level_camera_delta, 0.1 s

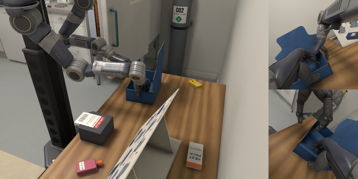R 21 660 940, 0 100 0, 23 0 97, 42, tips 15 20 124, 21 78 125, 4 76 125, -13 73 121, -27 75 110. L -49 588 1008, 29 89 -35, -86 40 30, 53, tips 15 -13 124, 21 -80 125, 4 -81 125, -13 -81 121, -28 -84 110. Base. Camera 1507, 0 56 83, 100 1 0

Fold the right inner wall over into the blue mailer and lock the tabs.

R500500500500500500498t500501500i500498500m500499500r500501500l500500500 L500500500500500500499t500500500m500501500r500500500 B500500500
